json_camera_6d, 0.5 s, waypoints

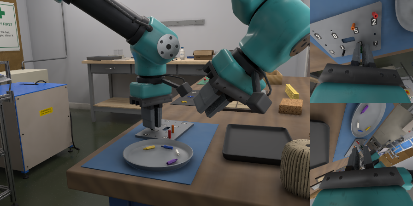R 98 3 518, -59 65 47, -80 -37 -48, 14. L -8 48 681, 2 98 22, -78 15 -60, 9. Camera 224, -2 -98 -22
{"right": {"position": [0.098, 0.003, 0.518], "rotation": [0.139, 0.661, -0.738, -0.795, -0.370, -0.481], "gripper": 0.014}, "left": {"position": [-0.008, 0.048, 0.681], "rotation": [0.622, 0.162, -0.766, -0.782, 0.152, -0.604], "gripper": 0.009}}

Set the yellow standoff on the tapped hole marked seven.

{"right": {"position": [0.098, 0.003, 0.518], "rotation": [0.139, 0.661, -0.738, -0.795, -0.370, -0.481], "gripper": 0.014}, "left": {"position": [-0.008, 0.039, 0.678], "rotation": [0.624, 0.162, -0.765, -0.781, 0.152, -0.605], "gripper": 0.013}}
